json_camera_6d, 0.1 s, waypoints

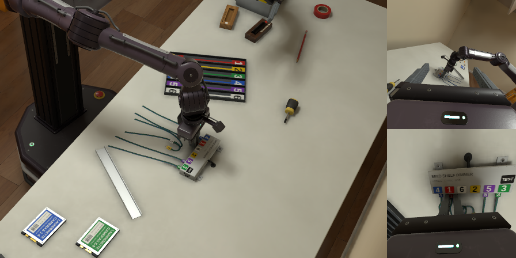R 2 35 1924, 2 56 83, -49 73 -48, 9. L 179 -361 1906, -32 75 -57, -84 -51 -20, 110. Camera 2309, 7 -64 -76
{"right": {"position": [0.002, 0.035, 1.924], "rotation": [0.873, 0.394, -0.287, -0.487, 0.729, -0.481], "gripper": 0.009}, "left": {"position": [0.179, -0.361, 1.906], "rotation": [0.441, -0.415, -0.796, -0.838, -0.508, -0.200], "gripper": 0.110}}

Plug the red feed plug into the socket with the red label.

{"right": {"position": [0.008, 0.036, 1.922], "rotation": [0.874, 0.385, -0.296, -0.485, 0.731, -0.481], "gripper": 0.000}, "left": {"position": [0.180, -0.361, 1.907], "rotation": [0.440, -0.415, -0.796, -0.838, -0.507, -0.199], "gripper": 0.110}}
